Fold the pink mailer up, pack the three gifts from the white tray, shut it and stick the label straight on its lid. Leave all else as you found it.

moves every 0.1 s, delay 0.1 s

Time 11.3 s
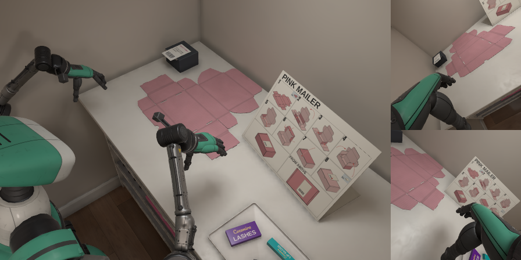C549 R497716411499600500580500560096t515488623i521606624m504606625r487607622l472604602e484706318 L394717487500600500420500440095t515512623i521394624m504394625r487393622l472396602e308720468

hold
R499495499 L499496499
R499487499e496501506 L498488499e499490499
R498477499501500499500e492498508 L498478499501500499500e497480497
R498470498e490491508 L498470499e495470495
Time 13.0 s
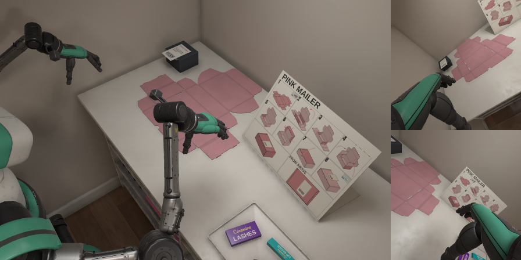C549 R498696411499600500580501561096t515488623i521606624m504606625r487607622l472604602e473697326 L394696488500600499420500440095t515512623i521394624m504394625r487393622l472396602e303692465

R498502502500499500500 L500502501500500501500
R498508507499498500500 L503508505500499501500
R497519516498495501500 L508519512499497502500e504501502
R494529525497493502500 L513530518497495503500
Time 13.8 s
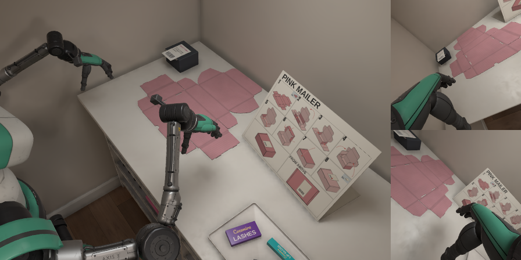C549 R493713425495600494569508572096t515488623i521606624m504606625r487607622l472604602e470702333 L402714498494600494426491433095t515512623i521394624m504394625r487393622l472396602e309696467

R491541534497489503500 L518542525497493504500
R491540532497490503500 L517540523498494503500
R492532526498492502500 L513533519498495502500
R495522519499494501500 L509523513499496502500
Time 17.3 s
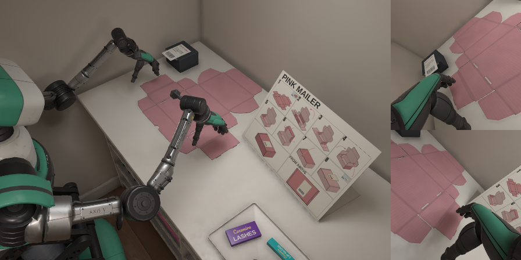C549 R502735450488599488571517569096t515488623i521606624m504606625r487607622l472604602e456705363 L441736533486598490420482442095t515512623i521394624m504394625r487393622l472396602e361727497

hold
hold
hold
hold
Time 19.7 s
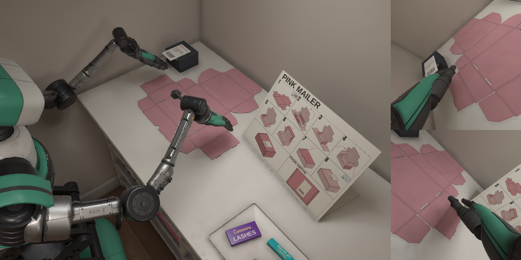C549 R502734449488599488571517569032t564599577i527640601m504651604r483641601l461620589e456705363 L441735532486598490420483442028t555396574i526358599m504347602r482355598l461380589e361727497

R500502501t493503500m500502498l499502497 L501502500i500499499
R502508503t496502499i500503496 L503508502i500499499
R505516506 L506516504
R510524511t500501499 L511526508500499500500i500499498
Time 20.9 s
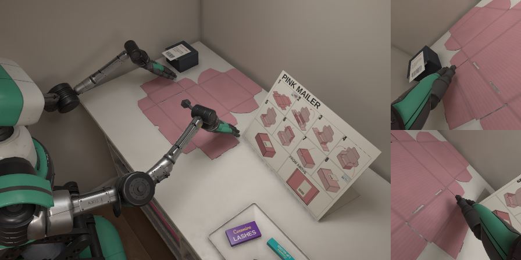C549 R509752456487598488570518569028t556604575i526640601m505653602r482645597l461621588e451704374 L448753537486598490421482442029t555396574i527356597m504347602r482355598l461379588e364729494

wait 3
L500499500l499498497
hold
hold
R500500500
R500502499 L499501500
R500503499 L499503500
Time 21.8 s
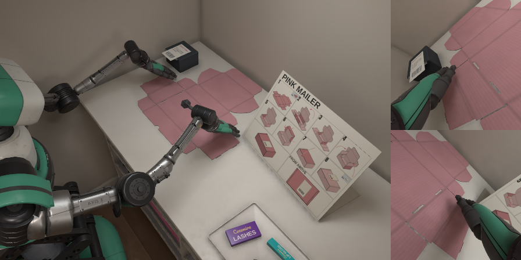C549 R509752456488598488570517569028t556604575i526640601m505653602r482645597l461621588e451704374 L449753537486598490421483442029t555396574i527356597m504347602r482355598l460380588e364729494

R499506499 L499506499
R499507499 L499507499499500500500
R499508499 L499508499
R500507499 L499508499
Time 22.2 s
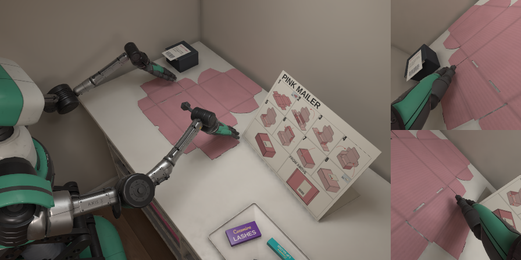C549 R509754455488598488570517569028t556604575i526640601m505653602r482645597l461621588e451706373 L448755537486598489421482442029t555396574i527356597m504347602r482355598l460380588e363730494

R499506499 L499507499500499500500
R499506499m500500499 L499506499m501501501
hold
R500503500i501503496m500499501 L500503500
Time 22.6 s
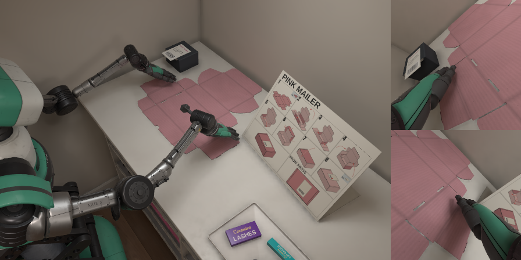C549 R509756455488599489570516569029t556604575i526642599m505655600r482645597l461621588e451707373 L448757536487599490421484441030t555396574i527356597m504345600r482355598l460379588e362731493

Lm500503503
Ri501503496 Lm500503504
Ri501503496m500497503 Lm500504504
Ri500503495
Ri500502495m499497504 Lm500504505
R499501499i500502495 L499502499
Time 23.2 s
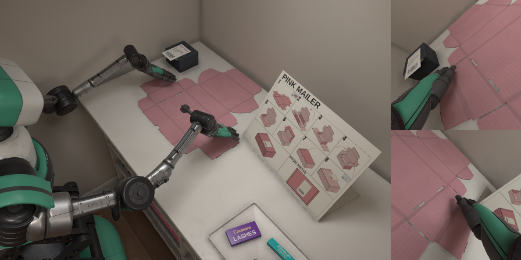C549 R509756455489599489570516569030t556604575i527643598m505655600r482645597l461621588e451707373 L448757537487599490421484441030t555396574i527356597m505345600r482355598l460379588e362731493

R497501498498500501500i500503495 L498502498
R494500495i500500501m499496505 L494502496498501502500m500505505
R490500492498500502500i500498504m500496505 L489501493m500505506
R485501487i500497504m500495505 L484501488m500505506
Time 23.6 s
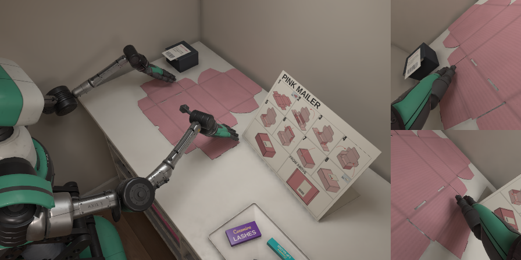C549 R508756454489599488570516569032t556604575i527646593m504655600r482645597l461621588e451708371 L447757536487599490421484441030t555396574i527356597m504345600r482355598l460379588e361731493

R480502484 L480502485m500506506
R478502482m500495505 L478503483m500505505
R477502482m501495505 L477503482m500505506
R476503483498501502500 L476503482m500506506l500498497
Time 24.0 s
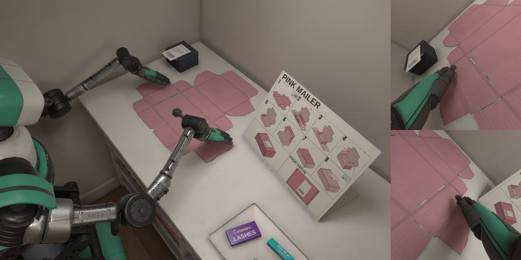C549 R500756448488599488570517569030t556604575i527643597m504654601r482645597l461621588e452716359 L439757530487599490421484441030t555396574i527356597m504346601r482355597l460379588e351736491

R476503483m501495506 L476503483499501503500
R476503482 L476503483
R476503482 L477504482m500506507
R476503482 L477504482m500507507
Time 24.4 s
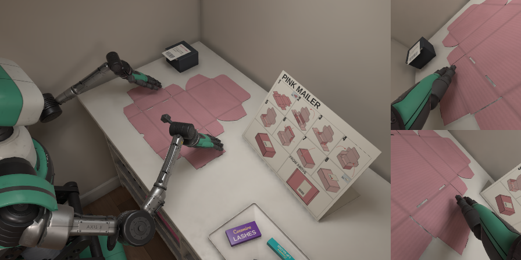C549 R491756442488599488571517569030t556604575i527643597m504655600r482645597l461621588e451720352 L430757524487599491420484442029t555396574i527356597m504346601r482355597l461379588e344738489

R476503482m501494507 L477504482m500507508
R477503482m501493507 L476503482
R477503483m501493508 L476504482
R478503484498500502500 L478504483
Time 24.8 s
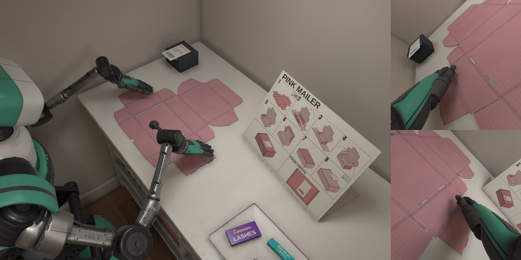C549 R481756434488599488571517569030t556604575i527643597m504654601r482645597l461621588e449725341 L420757517487599491421484441030t555396574i527356597m504346601r482355597l461379588e332740484

R479504484 L480504484m500508509
R481504485m500493508 L481503486
R483503487m500493508 L482503487
R486503490 L486504489
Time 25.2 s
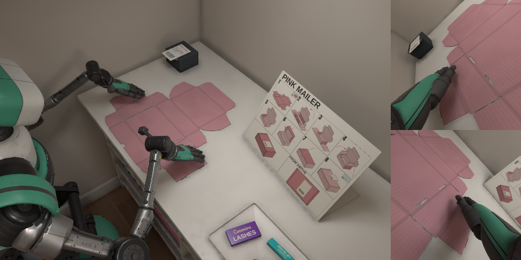C549 R474756429489599488571516569030t556604575i527643597m505655600r482645597l461621588e447727336 L413757512487599491421484441030t555396574i527356597m504346601r482355597l461379588e326741480

R490503493m500493507 L490504492
R494504496 L494504495
Rm501493507
Rm501491509 L499504499
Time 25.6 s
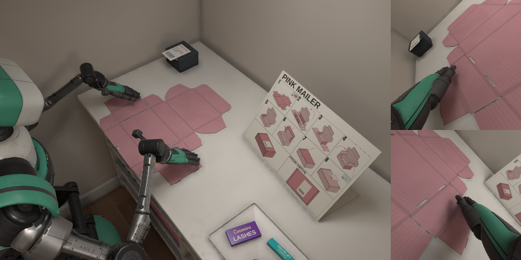C549 R470756426488599488571517569030t556604575i527643597m504655600r482645597l461621588e446727333 L409757509487599491421484441030t555396574i527356597m504345601r482355597l461379588e322742478

R498503499
Rm501491510
Rm501491510
B499500500
Lm501509509 B497500500
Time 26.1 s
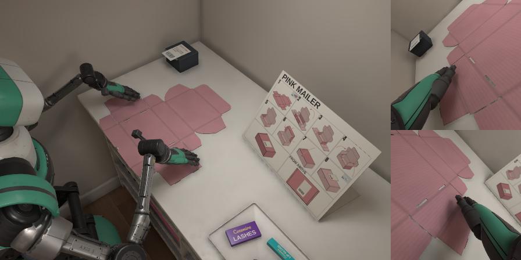C549 R470756426488599488571516569030t556604575i527643597m504654601r482645597l461621588e446727333 L409757509487599491421484441030t555396574i527356597m504345601r482355597l461379588e322742478

B495499500
Rm501490510 B493499500
Lm500511510 B492498500
Lm500511510 B491498500
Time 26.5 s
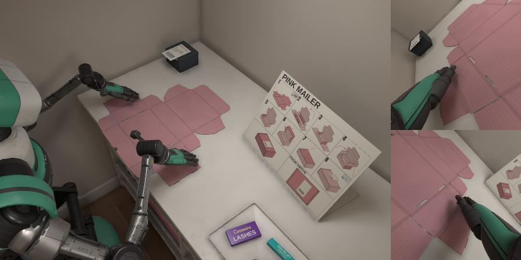C549 R468756425489599488571516569030t556604575i527643597m504654601r482645597l461621588e444727331 L407757508487599491421484441030t555396574i527356597m505346601r482355597l461379588e320742476

Lm500511510 B491498500
Lm500511511 B490498500
Lm500511511 B490498500
B489498500
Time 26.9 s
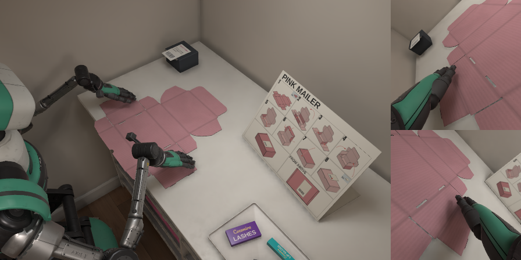C549 R465756423489599488571516569029t556604575i527643597m504653602r482645597l461621588e442727330 L404757506487599491421484441029t555396574i527356597m505347602r482355597l461379588e318742474

B489498500
Lm500511511 B490497500
B491498500
Rm501491509 B491498500
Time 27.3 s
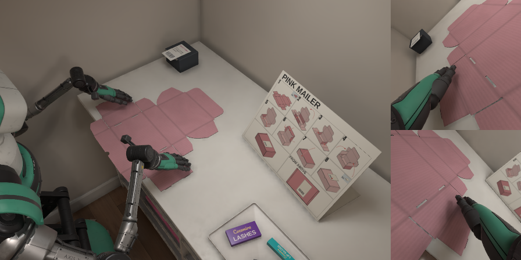C549 R462756420489599488571516569029t556604575i527643597m504653602r482645597l461621588e438727327 L400757503487599491421485441029t555396574i527356597m505347602r482355597l461379587e314742472

Lm500510510l499498497 B492499500
Lm500510510 B494499500
L499505499497501503500 B495499500
B496499500
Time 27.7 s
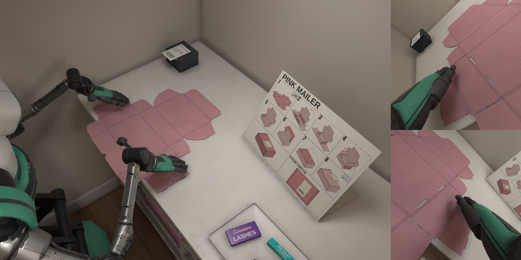C549 R459756418489599488571516569029t556604575i527643597m505653602r482645597l461621587e435727325 L398757501487599491421485441029t555396574i527356597m504347603r482355597l460379587e311742470

Lm500510510
hold
Lm501510510 B498499500
B496499500
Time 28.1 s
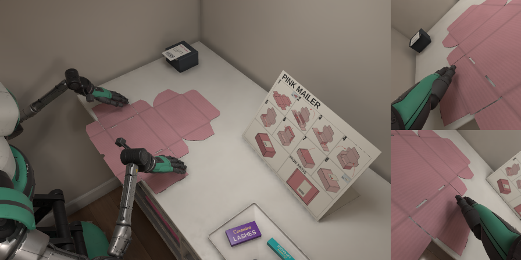C549 R458756418489599488571516569029t556604575i527643597m505653602r482645597l461621587e434727324 L397757501487599491420484442029t555396574i527356597m504347602r482355597l460379588e310741469

B494499500
B493499499
Rm500491509 Lm501510511 B491498500
B490498500
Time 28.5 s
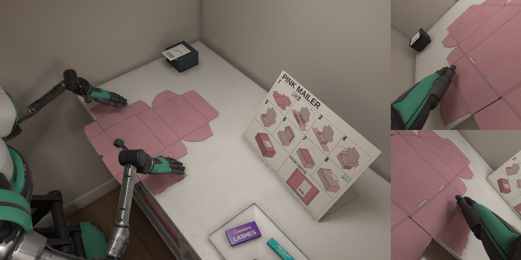C549 R456756416489599488571516569029t556604575i527643597m505653602r482645597l461621587e432727323 L395757499487599491420484442029t555396574i527356597m504346601r482355597l460379588e308741468

B490497500
L498504499m500509510 B490498500
Lm500509510 B490498500
R499504499498500502500 Lm500510510 B491498500
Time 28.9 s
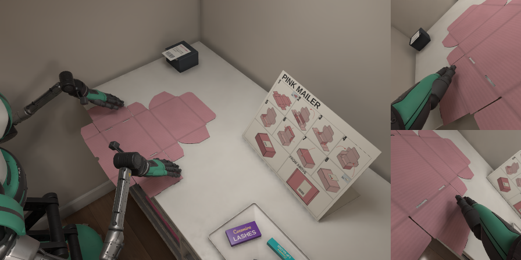C549 R453756414489599488571516569029t556604575i527643597m504653602r482645597l461621587e430727321 L392757497487599491420484442030t555396574i527356597m505346601r482355597l460379587e306741466

B492498500
Lm500511511 B494499500
Lm500509509 B496499500
Lm500510510
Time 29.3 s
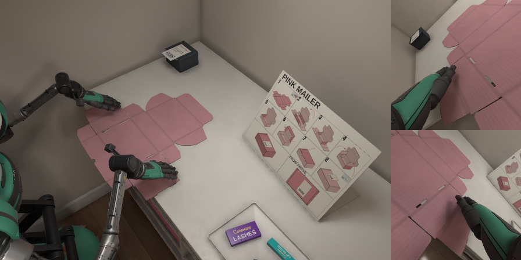C549 R450756411489599489571516569029t556604575i527643597m504653602r482645597l461621587e427727318 L389757495487599491420484442029t555396574i527356597m505346602r482355597l460379587e303741464

hold
Rm501492509 Lm500511510
hold
Lm500511510
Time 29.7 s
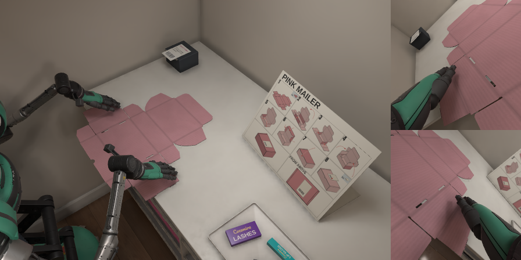C549 R450756411489599488571516569029t556604575i527643597m504653602r482645597l461621587e426727318 L389757494487599491420484442029t555396574i527356597m505346602r482355597l460379587e302741463

Rm501493508
Rm501493507 Lm500512511
hold
Rm501492508l499502497
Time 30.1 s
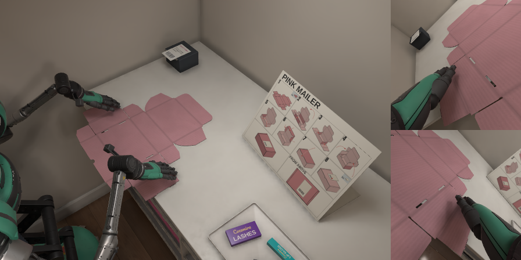C549 R450756411489599489571516569029t556604575i527643597m504653603r482645597l461621587e426727318 L389757494487599491420484442029t555396574i527356597m505347602r482355597l460378587e302741463

Rm501494506 Lm500512511
hold
R500500500500500500500m501495505 L500500500500500500500l500498497
R501498501m501495504
R501495501499500502500m500496502 L500501500
